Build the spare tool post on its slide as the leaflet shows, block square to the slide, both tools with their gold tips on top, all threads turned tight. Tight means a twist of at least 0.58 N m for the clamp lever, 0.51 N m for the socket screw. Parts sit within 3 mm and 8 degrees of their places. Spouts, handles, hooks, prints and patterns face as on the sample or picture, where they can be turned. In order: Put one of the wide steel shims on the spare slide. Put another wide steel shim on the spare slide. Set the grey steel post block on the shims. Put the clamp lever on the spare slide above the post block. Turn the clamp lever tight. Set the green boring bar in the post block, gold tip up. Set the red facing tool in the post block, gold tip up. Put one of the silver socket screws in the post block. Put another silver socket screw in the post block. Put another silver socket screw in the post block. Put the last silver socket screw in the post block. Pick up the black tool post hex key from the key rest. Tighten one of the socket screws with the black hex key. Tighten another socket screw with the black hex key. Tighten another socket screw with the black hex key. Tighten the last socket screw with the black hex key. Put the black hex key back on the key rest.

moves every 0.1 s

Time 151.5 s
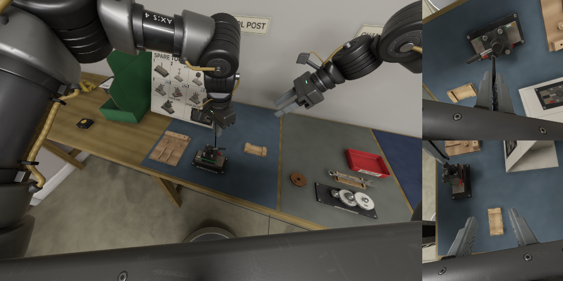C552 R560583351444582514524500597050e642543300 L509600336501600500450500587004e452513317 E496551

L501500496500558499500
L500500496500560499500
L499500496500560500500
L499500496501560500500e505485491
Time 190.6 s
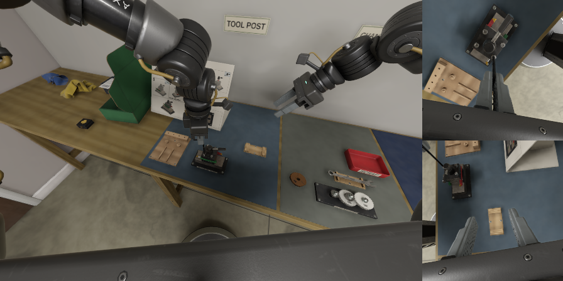C552 R560584350444582514524500597050e642543300 L494600327499600501495501400004e446494306 E496551

L502500505500561500500
L503500504501561500500
L504500503501561499500e503500499
L504500502500560499500e502500500
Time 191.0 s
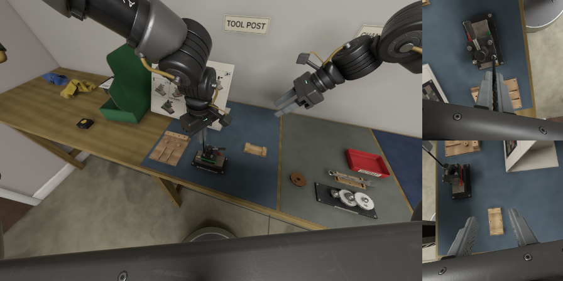C552 R560584350444582514524500597050e642543300 L495600329499600501420500440004e449492303 E496551

L504500502500557499500
L503500501500536499500
hold
L501500500500502500500
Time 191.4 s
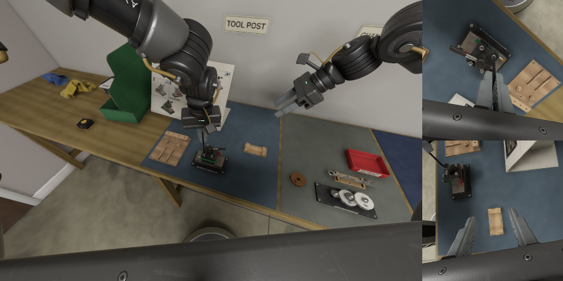C552 R560584350444582514524500597050e642543300 L496600329500600501400500490004e451491303 E496551

hold
hold
L500497500
L500493500501496499500
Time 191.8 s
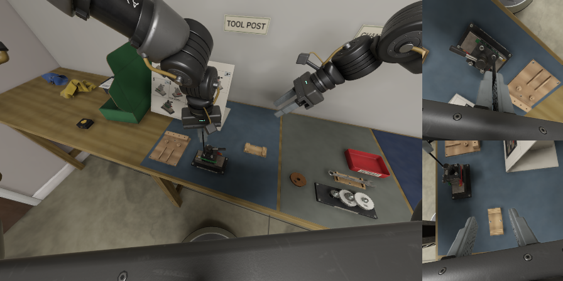C552 R560584350444582514524500597050e642543300 L496600329500600501400500490004e451491302 E496551

L498494499501476499500
L496498498500453500500
L495500498499441500500
L496500498499439500500e492507506
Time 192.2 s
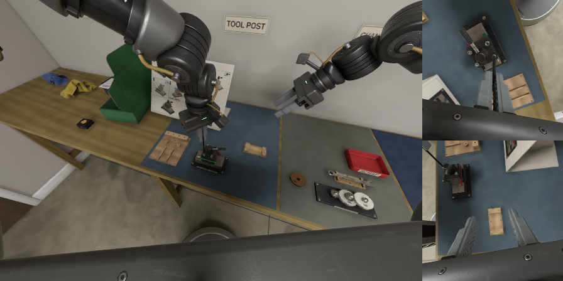C552 R560584350444582514524500597050e642543300 L495598329500600501421501439004e447492304 E496551

L497500497500439500500
L498500496500438501500
L500499495500438500500
L500500495500438500500e495508507
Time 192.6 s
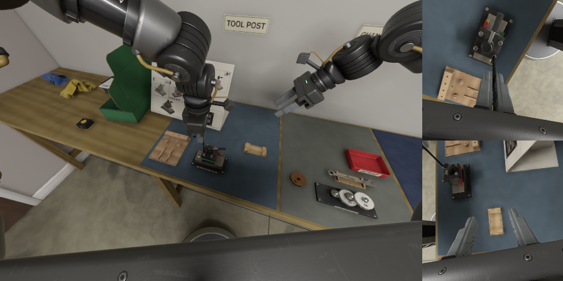C552 R560583351444582514524500597050e642542300 L494598327499600501497501400004e443495307 E496551

L500500496500438500500e496507506
L501500496500438500500e496508507
L503500496500438500500e496510507
L504500497500438500500e497510507
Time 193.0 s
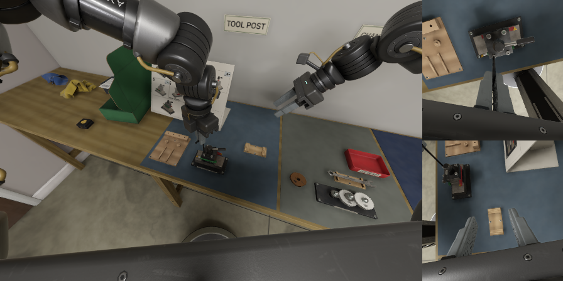C552 R560584350444582514524500597050e642543300 L495598326499600500576501435004e441499310 E496551

L504500498499439500500e498510507
L504500499499438500500e498510507
L504500499500438500500e498511507
L504500500500438501500e499511507
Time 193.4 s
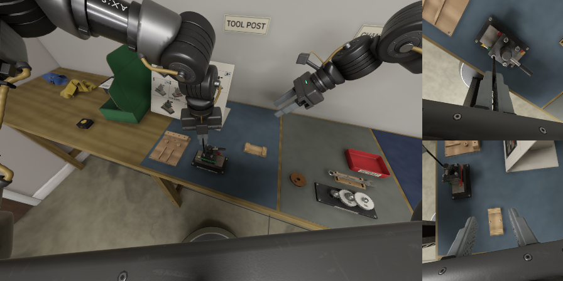C552 R560584350444582514524500597050e642543300 L496598325500600499598500518004e440503312 E496551

L504500501500438500500e499511507
L504500503500438500500e498510506
L502500504500438500500e498511506
L501500504500438500500e498511506
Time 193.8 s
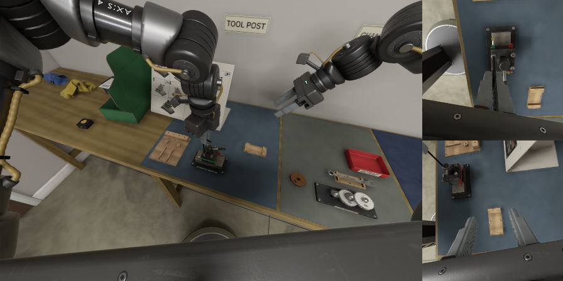C552 R560584350444582514524500597050e642543300 L498598326501600499547500588004e440508315 E496551

L501500503500439500500e498511506
L500500504500439500500
L500500504499439500500e500501500
L499500504499442500500e500497499
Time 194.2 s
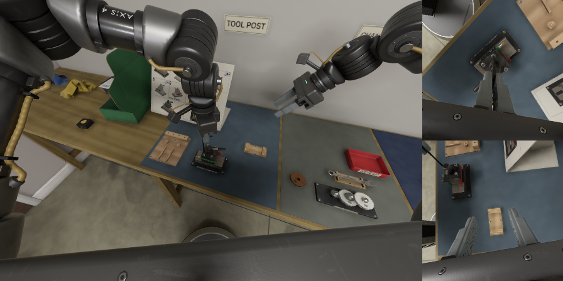C552 R560584350444582514524500597050e642543300 L498598328501600500462501592004e439511317 E496551

L499503502500462500500
L499505500
L499505499500504500500
L501503499500515500500
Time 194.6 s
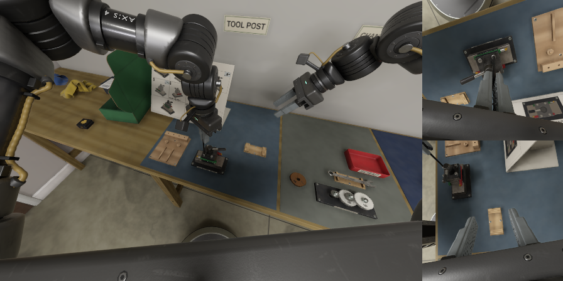C552 R560584350444582514524500597050e642543300 L498600329501600500436500577004e439512317 E496551

L501502498500533500500
L502500496500550500500e503491495
L501500495500559499500
L500500495500560499500
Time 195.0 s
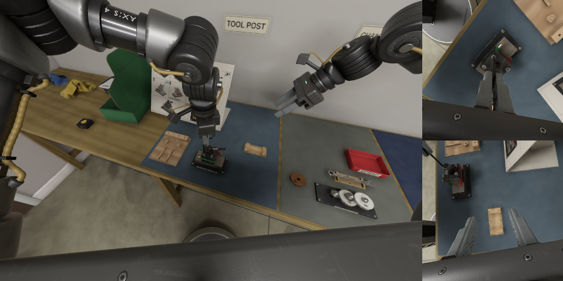C552 R560584350444582514524500597050e642543300 L498600327501600500493500600004e440509316 E496551

L499500496500560500500
L498500496500560500500
L497500496500560500500
L497500497500560500500
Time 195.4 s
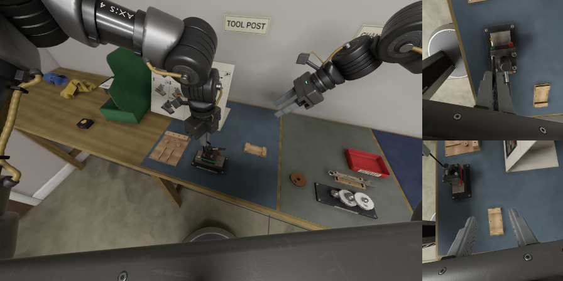C552 R560584350444582514524500597050e642543300 L497600326501600499572500570004e441506314 E496551

L496500498500561500500
L496500499500561500500e503489493
L495500500500561500500e504487492
L496500501500560500500e505488492
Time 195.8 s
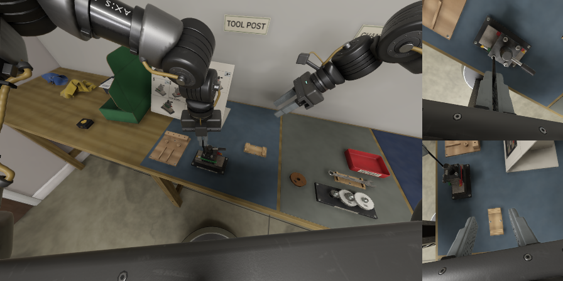C552 R560584350444582514524500597050e642543300 L496601325500600499599500489004e442502312 E496551

L496500502501560500500e505490492
L496500502501561500500e505491492
L497500503501560500500e505491493
L498500504500560500500
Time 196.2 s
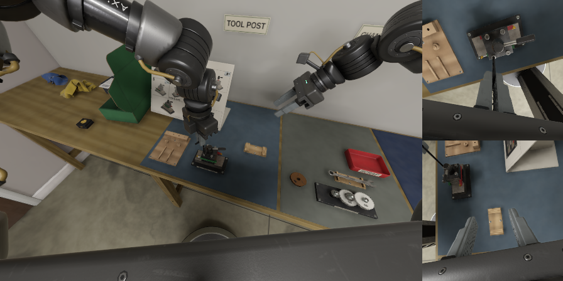C552 R560583350444582514524500597050e642543300 L494600326499600500556501417004e443497308 E496551

L499500505500560500500
L500500505501560500500e507491493
L501500505501560500500e509491492
L502500504501560500500e509492492
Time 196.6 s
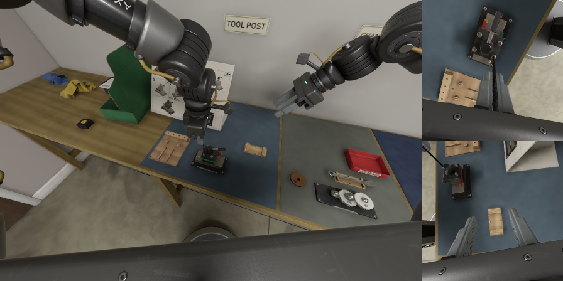C552 R560584350444582514524500597050e642543300 L494601328499600501473500404004e446494306 E496551

L503500504501561500500e509493492
L503500504500561499500e506495495
L504500503500561499500e505497497
L504500502501557499500e506496496
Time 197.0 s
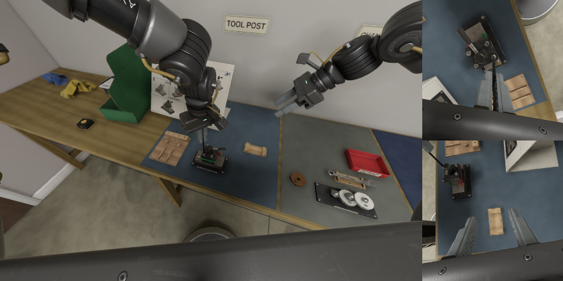C552 R560584350444582514524500597050e642543300 L495601329500600501409500459004e450492303 E496551

L503500500501536500500
L501500500501514500500
hold
hold
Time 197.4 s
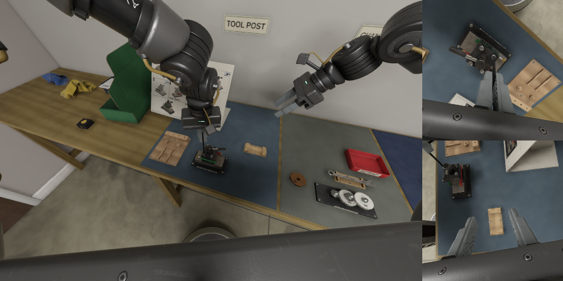C552 R560584350444582514524500597050e642543300 L496601329500600502400500491004e451491302 E496551

L500496501
L500493500500495500500
L499494500500475500500
L497498498500453500500
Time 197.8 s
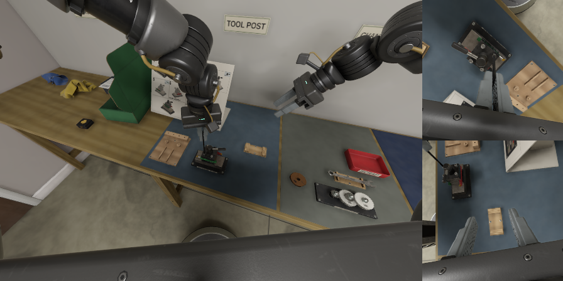C552 R560584350444582514524500597050e642543300 L496599329500600502403500477004e450491302 E496551

L495500498500441500500
L495500498500439500500e490506506
L497500497500438500500e492506506
L498500495500439500500
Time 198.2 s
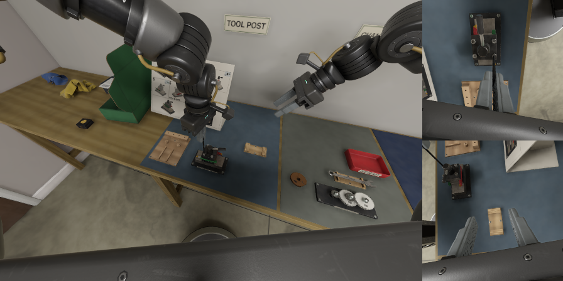C552 R560584350444582514524500597050e642543299 L494599328499600501455501411004e446493305 E496551

L499500495500439500500
L500500495500439500500e494508506
L501500496500438500500e496507505
L502500496500438500500e496508506
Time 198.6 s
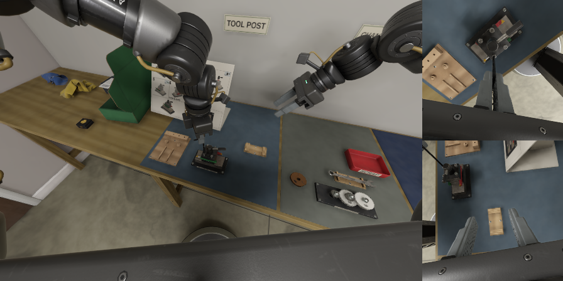C552 R560584350444582514524500597050e642543300 L494598326499600500541501409004e443497308 E496551

L503500496500439500500e495509508
L503500497500438500500e496510508
L504500498500438500500
L504500499500438500500
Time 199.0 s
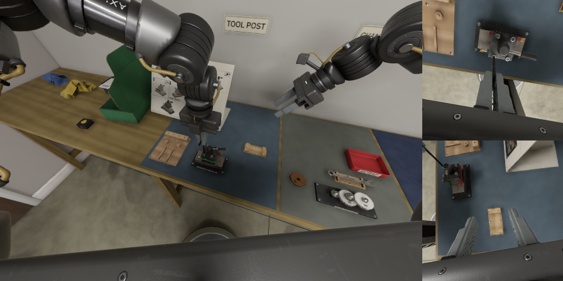C552 R560584350444582514524500597050e642543300 L496599325499600499597501475004e441501311 E496551

L504500500500439500500e498510506
L504500500499438500500e499509505
L504500501499438500500e499509506
L503500502500438500500e499511507
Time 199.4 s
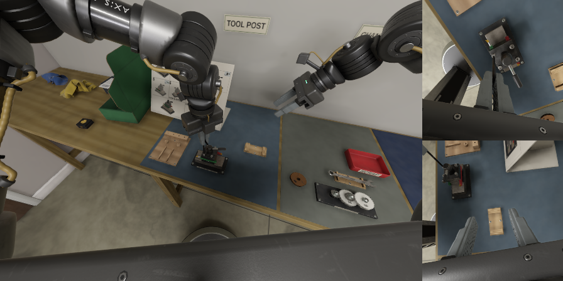C552 R560584350444582514524500597050e642543300 L497599325500600499581500559004e440505314 E496551

L502500504500438501500
L502500504500438500500
L501500504500438500500e498510505
L500500504500439500500e498508504
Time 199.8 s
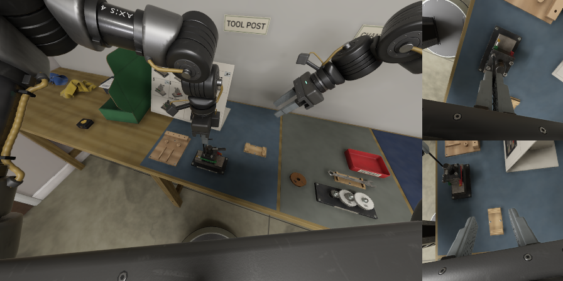C552 R560584350444582514524500597050e642543299 L498599327501600500505500600004e439510316 E496551

L499499504500439500500e499501501
L498500504500442500500e499498499
L499503502500463500500
L500506500
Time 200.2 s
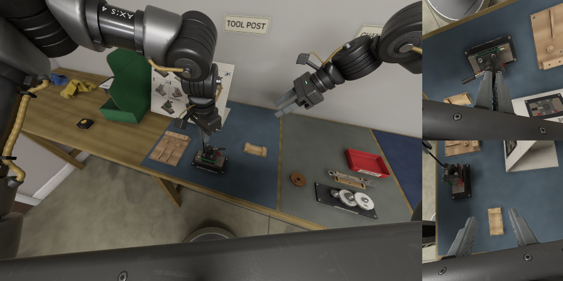C552 R560584350444582514524500597050e642543300 L498599329501600501435500576004e439511317 E496551

L500505499500504500500
L501503499500515500500
L501501498500533500500
L502501496500550500500e503491496
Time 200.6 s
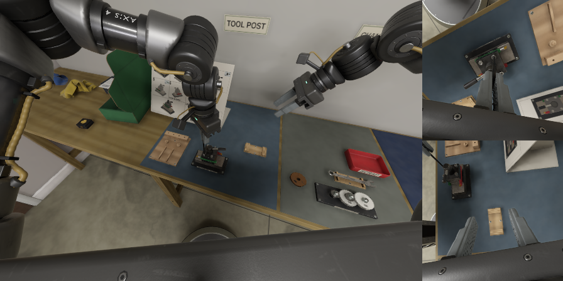C552 R560584350444582514524500597050e642543300 L498600328501600500453500588004e440511317 E496551

L501500495500558499500e502492496
L500500495500560499500e501495497
L499501496499561500500e501494496
L498501496500560500500e503491495
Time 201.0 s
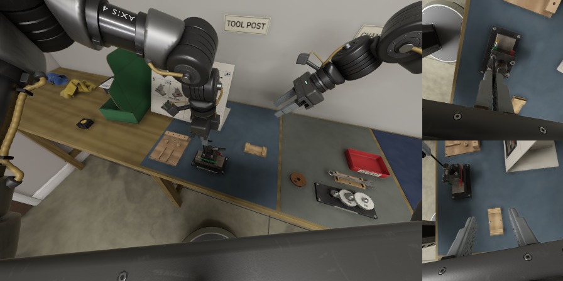C552 R560584350444582514524500597050e642543300 L498600326501600499536500593004e441508315 E496551

L497501496500560500500e502490494
L497501497500561500500e503490494
L496500498500561500500
L496500499500561500500
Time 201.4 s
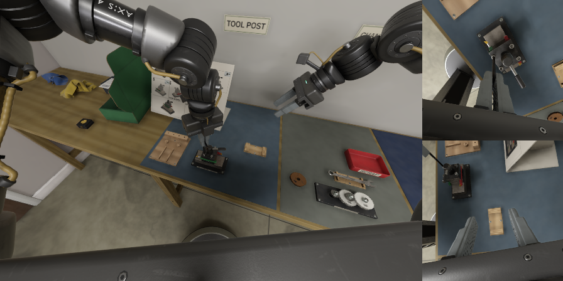C552 R560584350444582514524500597050e642543300 L497601325500600499595500533004e441503313 E496551

L495500500500561500500
L496501501500560500500e505489492
L496501502500560500500
L496501502501560500500
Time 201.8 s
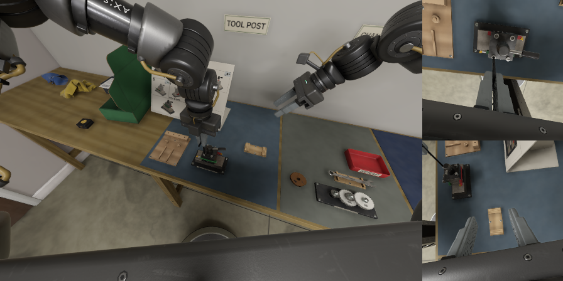C552 R560583351444582514524500597050e642543300 L495601326499600499586500448004e443499310 E496551

L497501503501560500500
L498500504500560500500e506491493
L499500505500561500500e508490492
L500500505500561500500e508491493
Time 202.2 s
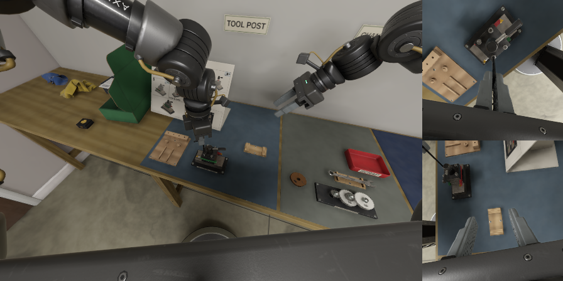C552 R560584350444582514524500597050e642543300 L494601327499600500516500401004e445496307 E496551

L501500505501561500500e508492493
L502500504501561500500e508493493
L502500504501561499500e509493493
L503500504500560499500e506496496
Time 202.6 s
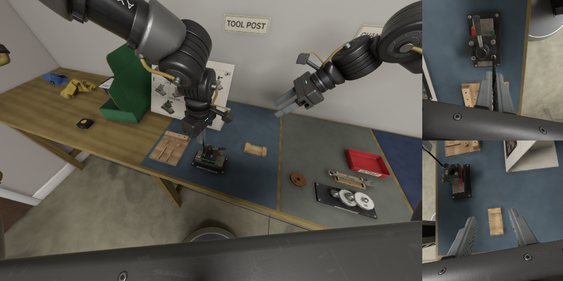C552 R560584350444582514524500597050e642543300 L495601329499600501434500425004e449492304 E496551

L504500503500560500500e506497497
L504500502501556500500e508497495
L503500501501536499500e505497496
hold
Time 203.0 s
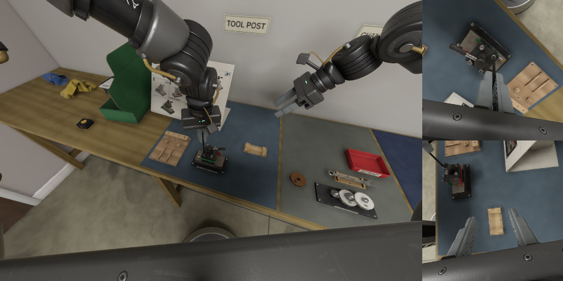C552 R560584350444582514524500597050e642543300 L496601329500600501401500488004e451491302 E496551

hold
L500500500500500499500
hold
hold
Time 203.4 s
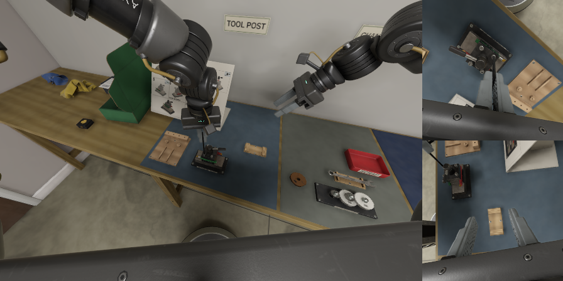C552 R560584350444582514524500597050e642543300 L496601329501600501400501490004e451491302 E496551

L501497500
L500493500500496500500
L499494500500475500500
L496498499500453500500
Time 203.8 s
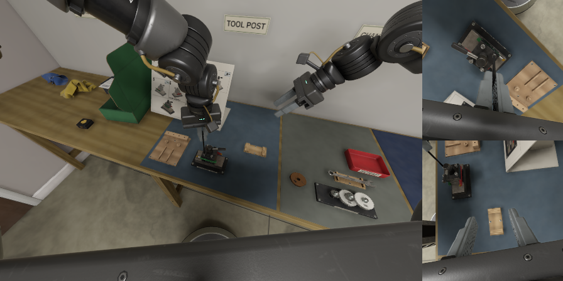C552 R560584350444582514524500597050e642543300 L496599330500600501403501477004e450491302 E496551

L496500497500441500500
L495500497500438500500e491506506
L497500496500438500500e493506505
L498500496500439500500e493507507
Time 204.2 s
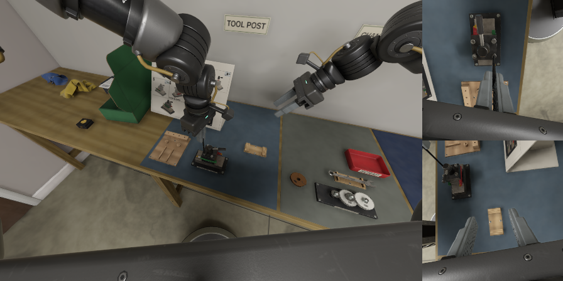C552 R560584350444582514524500597050e642543299 L494599328500600501455501411004e446493305 E496551

L499500496500439500500e493508507
L500500496500438500500e494508507
L501500495499438500500e495509507
L501499496500439500500
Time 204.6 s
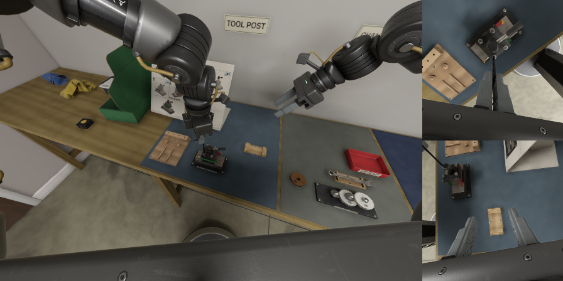C552 R560584350444582514524500597050e642543300 L494599326499600500541500409004e443497308 E496551

L502500496500439500500
L503500497500438500500
L504500498499438500500e499510507
L505500499499438500500e500508506
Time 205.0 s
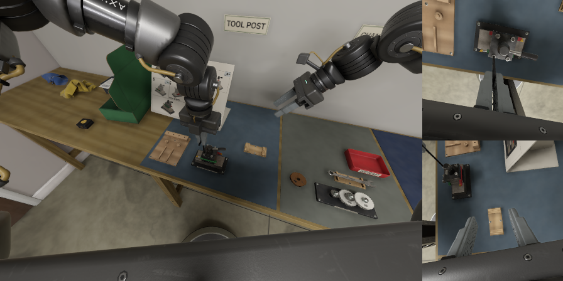C552 R560584350444582514524500597050e642543300 L495599325499600499597500474004e441501311 E496551

L505500499500438501500e500509506
L504500500500439501500e499511507
L504500502500439500500e498511507
L503500503500438500500e497510506
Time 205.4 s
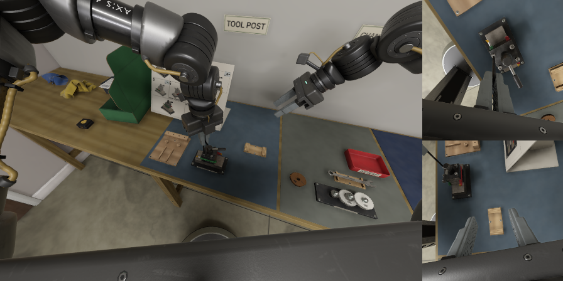C552 R560584350444582514524500597050e642543300 L497599326500600499581501559004e440505314 E496551

L502500503500438500500
L502500504500438500500
L501500504500438500500
L500500504500438500500e497509505
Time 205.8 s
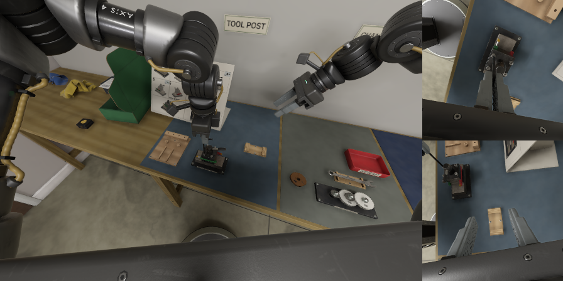C552 R560584350444582514524500597050e642543300 L498599327501600500505500600004e439510317 E496551

L499500504500438500500e498502501
L498500504499443500500e500498499
L498503502500463500500e500500500
L499505500
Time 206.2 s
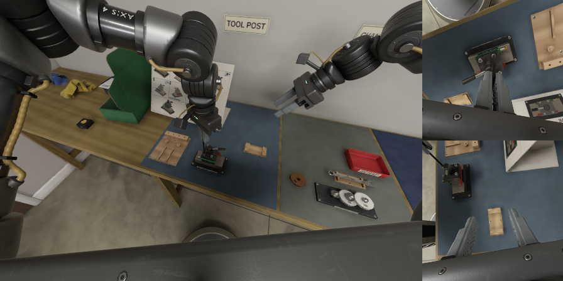C552 R560584350444582514524500597050e642543300 L498599329501600500435500576004e439511317 E496551

L500505499500504500500
L501503499500515500500
L502501498500532500500
L502500496500548500500e504491495
